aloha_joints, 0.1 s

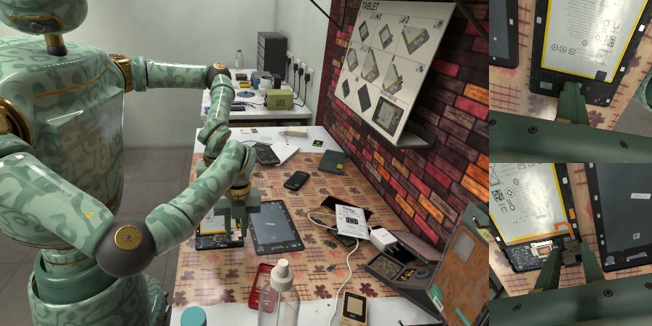R joints 73 15 -69 89 105 -127 6, 514 -47 27, 0 -1 -100, 97 26 -1, 29. L joints 99 29 -107 113 104 -88 37, 435 99 18, 1 1 -100, -97 -25 -1, 0. Torso joints 223. Base. Camera 606 -630 553, -11 87 -48, 99 13 1
[1.727, 0.513, -1.869, 1.980, 1.812, -1.544, 0.647, 0.00, 1.276, 0.257, -1.196, 1.552, 1.834, -2.215, 0.098, 0.26, 0.223, 0.000, 0.000, 0.000]

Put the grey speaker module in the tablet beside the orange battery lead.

[1.717, 0.510, -1.873, 1.973, 1.803, -1.539, 0.642, 0.00, 1.276, 0.259, -1.195, 1.555, 1.832, -2.213, 0.100, 0.25, 0.223, 0.000, 0.000, 0.000]
